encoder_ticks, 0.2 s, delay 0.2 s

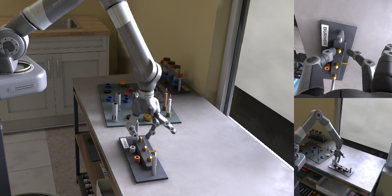R joints 23 47 -25 106 22 40 -66, 438 -366 61, 0 0 -100, 97 -23 0, 31, tips 0 -33 178, 30 123 159, 0 21 178, -30 124 157. Torso joints 816. Base. Camera -282 -1272 759, 57 71 -42, 80 -60 6
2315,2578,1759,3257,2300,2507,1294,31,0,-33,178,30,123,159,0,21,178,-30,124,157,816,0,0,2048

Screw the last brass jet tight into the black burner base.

2303,2559,1764,3299,2323,2476,1295,16,0,-17,174,30,125,156,0,21,178,-30,124,157,816,0,0,2050
